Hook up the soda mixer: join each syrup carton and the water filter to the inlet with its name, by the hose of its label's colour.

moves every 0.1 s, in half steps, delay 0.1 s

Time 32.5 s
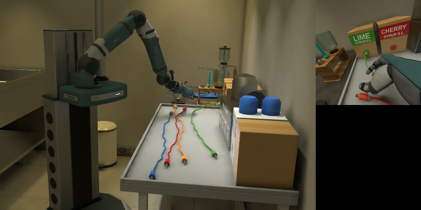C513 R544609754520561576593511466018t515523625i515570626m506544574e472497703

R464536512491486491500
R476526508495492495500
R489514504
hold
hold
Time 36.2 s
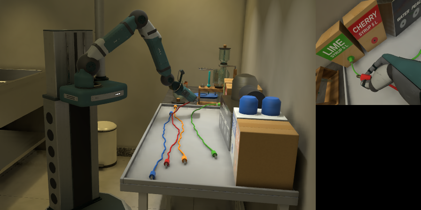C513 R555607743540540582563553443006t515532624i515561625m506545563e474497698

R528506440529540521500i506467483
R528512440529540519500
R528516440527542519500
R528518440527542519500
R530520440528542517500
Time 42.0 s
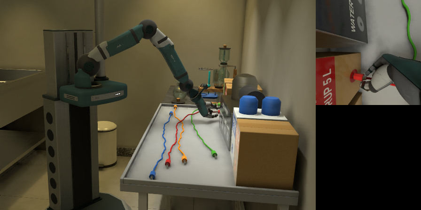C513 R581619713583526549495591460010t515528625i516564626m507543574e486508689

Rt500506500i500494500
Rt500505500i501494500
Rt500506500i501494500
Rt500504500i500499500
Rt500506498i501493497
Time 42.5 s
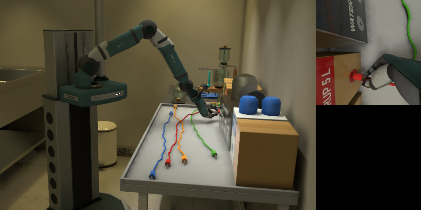C513 R581619713583526549495591460001t515534625i516558627m507543574e486509689

Rt501512495i502486494m500500497
R504500499t502518493i504480492
R531492495i503482493m500500497
R558484491498500502500t502518493i503481492m500500497
R546486493t503519493i502480492m500500497
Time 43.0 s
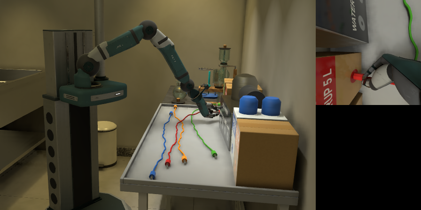C513 R584619713582529549493591458000t513536624i516557625m507544570e487510689

R518494499m500500497
R502498502503500494500m500500497
R498500502m500500497
hold
Ri504479491m500500497
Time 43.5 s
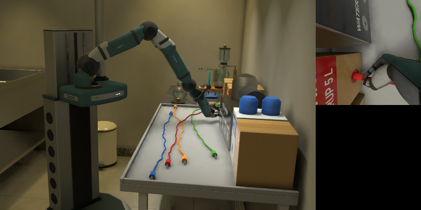C513 R585619712583527549494591459000t514537624i516557626m507544566e488510689

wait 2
R500496502t503517494i503481493
Rt502506497i501493496m500500502
R498498500t501493500i500506499m500500508
Rt501487501i500512500m500500507
R498498498t501486501i500512500
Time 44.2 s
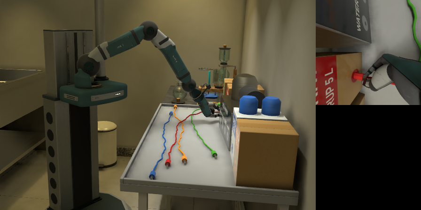C513 R585618712583527549495591459007t515531624i516563625m507544570e487510689

Rt500491500i499509500m499500502
Rt500497500i499503500m499500502
Ri499500500m500500502
R491498494i500499500m500500502
R472490483500502500500m500500502
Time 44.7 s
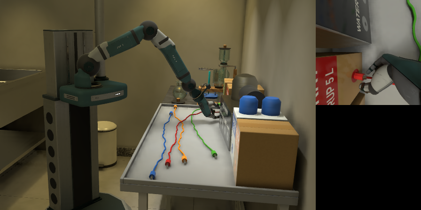C513 R584618712583527549495591459019t515523624i515571625m506544573e487509689

R456470473494496499500
R447440465481482495500i500499500
R445426453465468490500
R444432434453458488500
R445450416447456489500
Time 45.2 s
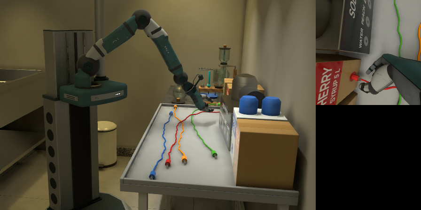C513 R572606703576532557507582444019t515523624i515570625m506543574e479497684

R445468402445456489500
R446482396443458491500
R444486394442460495500
R444486394440462496500
R444486396439462498500
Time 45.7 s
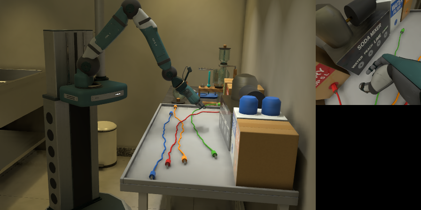C513 R556600677556559559540543419019t515523624i515570625m506543574e467485672

R448488394439462502500
R456492394438462506500
R469496394438462508500
R481500394440462511500
R495504394439462514500
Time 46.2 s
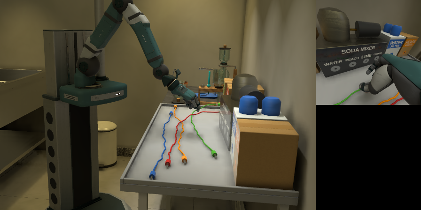C513 R544598648536587533568500427019t515523624i515570625m506543574e458480662

R507510392439460516500
R517516393441460517500
R523520394443460517500
R525520395442460519500
R525520397442458521500
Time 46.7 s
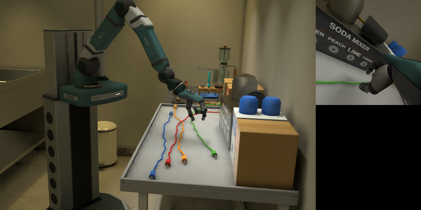C513 R547603619517598491591481463019t515523624i515570625m506543574e462484652

R528524401446460522500
R531530410450464520500
R531536422459470518500
R530540442469476513500
R529538458478482509500
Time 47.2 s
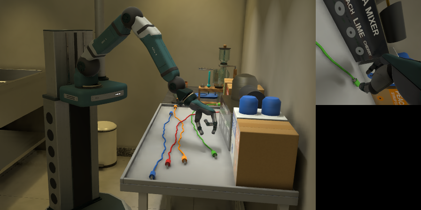C513 R555610594509588454600491501019t515523624i515570625m506543574e471495642

R527536468483486505500
R520528477487490504500
hold
R502502498
hold
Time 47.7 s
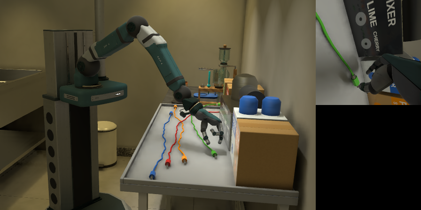C513 R560617587510583444599496511019t515523624i515570625m506543574e477505638

R500500500
hold
R498500500
R499514492
R501530484498500502500
R501538482
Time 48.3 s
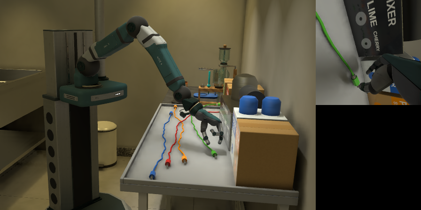C513 R560618587509583444599496511019t515523624i515570625m506543574e478506637

R501538484
R500532486500502500500
R502526488
R501518494
hold
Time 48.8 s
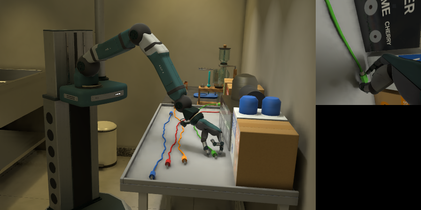C513 R560627583508582444599497510019t515523624i515570625m506543574e481513634

hold
hold
Rt501505500i500496500
hold
Rt501505500i500495500
Rt501505500i500495500
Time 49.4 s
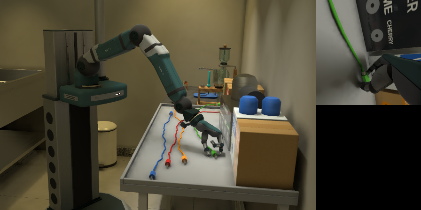C513 R560628582508582443599497510013t515527624i515567625m506543574e481514633

Rt500505500i500495500
Rt500505500i500495500
Rt501501500i500499500
Rt502512496i502488496m500500499
Rt503525491i504476490m500500497
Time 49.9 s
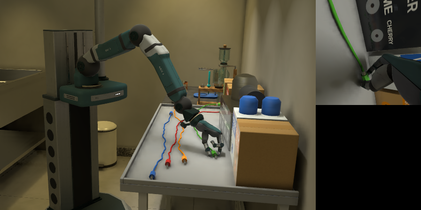C513 R560628582508582443599497510008t514530625i515563626m506544574e481514633

Rt504530487i505471486
R500498500t503523491i504478491m500500497
R500478502498496502500t502515495i502485495m500500497
R497454506495492505500m500500497
R482442523487482516500i502486495m500500497
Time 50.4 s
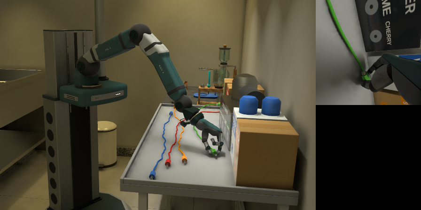C513 R560625583508581442599499512006t515532624i515562625m506544570e480513634

R466446545482470525500m500500497
R461452556477462529500t502517495i503483494m500500497
R460460560477458529500t503520493i504480492m500500497
R466468561479458529500t503524491i504477490m500500497
R472474562479456529500t503527489i504474488m500500497
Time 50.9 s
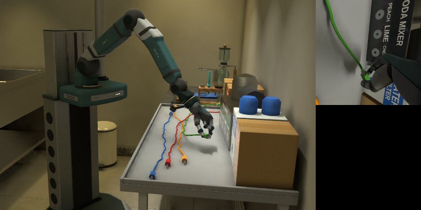C513 R552612595511572431589525539006t515532624i516561625m506544565e473498642

R480482564479454527500t504530487i505471487m500501498
R488488565480454525500t505533484i506468484
R497496566482454523500t505531486i504470485
R503504567482454523500t504523491i502476490m500501499
R509510568482452521500t504516495i502483494
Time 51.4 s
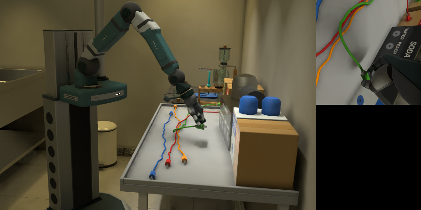C513 R549608612526562426557552564005t514533624i517561625m506545563e469490651

R515514567483452519500t504515495
R522516566483450519500t507513496
R526520565485452518500t508517494i498481492
R534524550487460516500t507522492i502479491
R544528529490468513500t505526490i503476489
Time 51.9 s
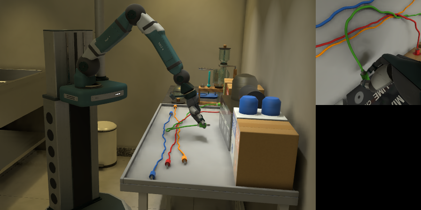C513 R555612630548557433515570570007t517532624i516561625m506546562e473492658

R546530514492478509500t503529488i504473487m500499501
R540526504495486505500t503532486i502470485
R524514502498492502500t504534484i502468483
Rt504528488i505474488
R500500500t502521493i503481493m500501499
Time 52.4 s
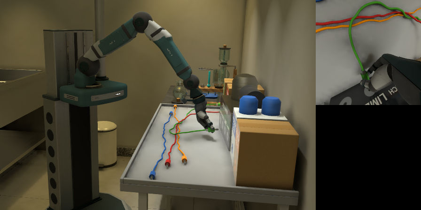C513 R565618632554557438500574567006t517532624i516561625m507545563e481500658

Rt501515495i502487495
hold
hold
hold
R510498500501496508500
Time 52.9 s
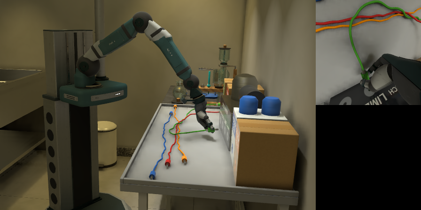C513 R564618632554556438500574567007t518532624i515562625m507546562e481500658

R523498498499494516500t500514496i503485495m500500501
R527498498501492518500
R525496498501492516500
R516498499500496510500
R512500498
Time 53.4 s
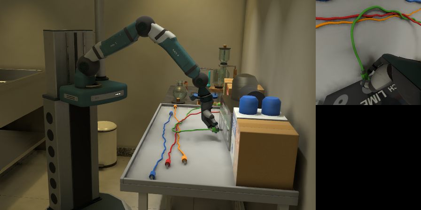C513 R570618632550564441486573567007t517532624i516562625m507546563e485505658

R508500499
R506498499t499515495
R508500499
R512500500
hold
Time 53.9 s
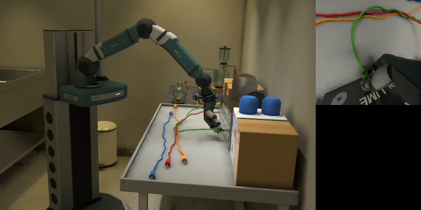C513 R572618632550564441486573567007t516532624i516562625m507546563e486507658

R504500501t500518494i502481493
Rt500522492i503478491
Rt501525490i504475489
Rt501528488i505472487
R504500501t502533485i506468484
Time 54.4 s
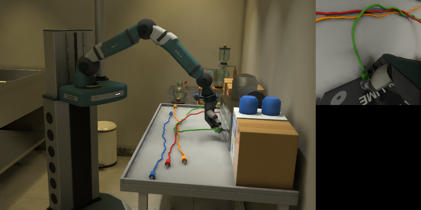C513 R573618632550564441486573567006t517532624i517561625m507546563e486507658

R508500499
R516498499500500498500
R523496498t501532485
R523496496
R517496497
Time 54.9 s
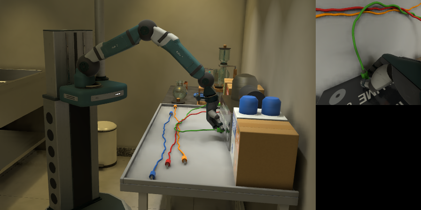C513 R575618631550564441486572568005t518533623i515562625m507546563e487509658

R510496500
R504498501t499530486
R498498500
hold
hold
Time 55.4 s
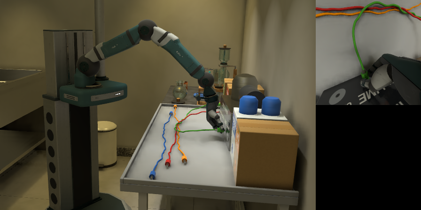C513 R575618632550564441487573567006t517533624i515562625m507546563e487508658

Rt499527489i505471487
Rt499512496i502487496
Rt500499500i500501500
R500500500t500497500i499502500
Rt500496500i500504500
hold
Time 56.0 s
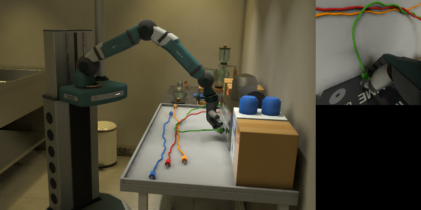C513 R575618632550563441487573567009t518531624i515565625m507546563e487508658

hold
Rt499497500m500499504
R498500500500498500500m500499506
R492502499495494491500t498498501m500500506
R484504499491488480500m500500503
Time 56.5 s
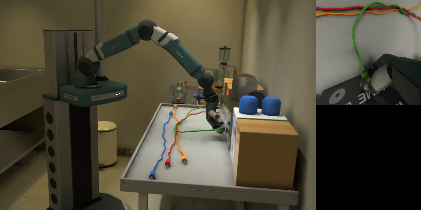C513 R575618632551563441487573567014t517527624i516567625m507545567e487508658

R474504500485482469500m500500502
R465506501480478462500m500500502
R467506501481482467500
R476504500484486473500m500500502
R486504500488492484500m500500502
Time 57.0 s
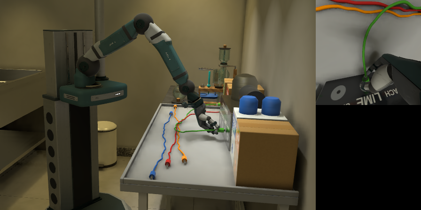C513 R569618632574537444499584554015t515526625i516567625m507545571e482502658

R494500501495496493500
R500500500m500500502
hold
hold
Rm499499501
Rt500506500i500495500
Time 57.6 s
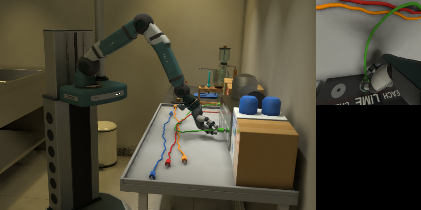C513 R568618632578530445502586551015t515526625i516567625m507544573e482502658

hold
Rt500506500i500495500
Rt500506500i500495500
Rt500505500i500495500
Rt499506500i500495500
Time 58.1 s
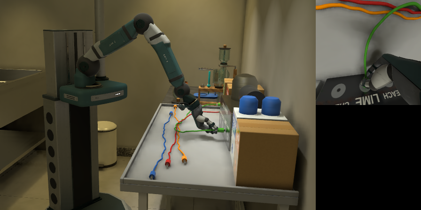C513 R568618632578531445502586551003t516534625i516560626m506543574e482502658

Rt500503499i500498499
Rt500509497i501492497m500500499
Rt501514494i502486494m501500497
Rt501516494i502485494
R508496499t500509497i501491497m500500497
R529490497t500508498i501493498m500500497
R541488496t500510497i501491497m500500497
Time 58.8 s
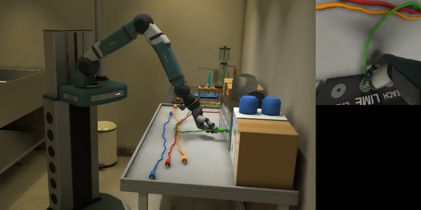C513 R568618632578531445502586551000t516536624i516558625m506544571e483502658

R539492498500500498500t500512496i502489496m500500497
R527496498t500514495i502487496m500500497
R514498498t500516494i502485495m500500497
R502500498t500518493i502484494m500500497
R496500499t500519493i502483493m500500497
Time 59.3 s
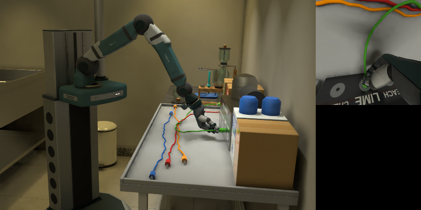C513 R570618632577532445501586552000t518536624i517558625m507544567e483502658

R494500501
R494500499m500501498
hold
hold
Rt501516494i502485494
Rt501507498i501494498
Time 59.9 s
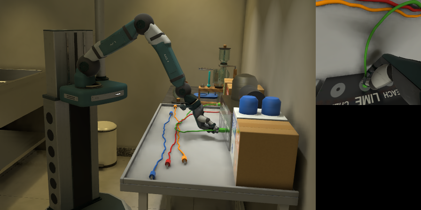C513 R569618632578531445502586551000t516537624i517558625m507545563e483502658

Rt500499500i500501500
R494500501t500497500i500503500
Rt500495500i500504500
Rt500488500i500511500m500499504
Rt499490500i499509500
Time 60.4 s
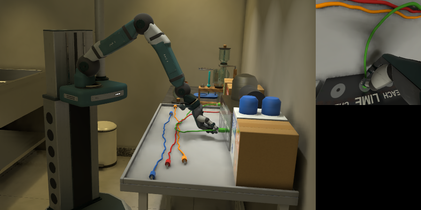C513 R568618632578531445502586551006t516532624i517562625m507545563e482502658

Rm500500506
Rm500500506
Rm500500506
R500498500m500499505
R486494510500498500500m500500502
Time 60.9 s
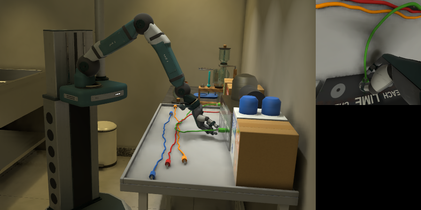C513 R568618632578531445502586551018t515524624i516570625m507544572e482502658

R468486521m500500501
R455458527505502497500
R449432526511510494500
R446426497520528491500
R446436459529544486500
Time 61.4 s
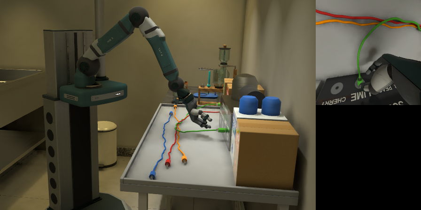C513 R560610637577531444505584554018t515523624i516570625m507544574e475492661

R447456427533556483500
R450474409533560483500
R449486401533560483500
R449490401531558481500
R449494401530558478500
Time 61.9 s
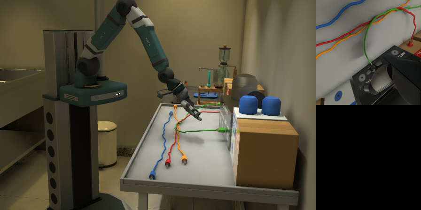C513 R545600618549542424546562563018t515523624i516570625m507544574e463483656

R449498399530558476500
R449504399530558475500
R449510399528558474500
R449518399529556472500
R448524398527556472500
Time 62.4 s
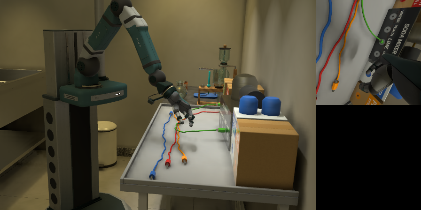C513 R529601590514559420589528536018t515523624i516570625m507544574e458485643

R449530405525552472500
R453532411521548473500
R461538427516538478500
R468542444510526485500
R476540458506518491500
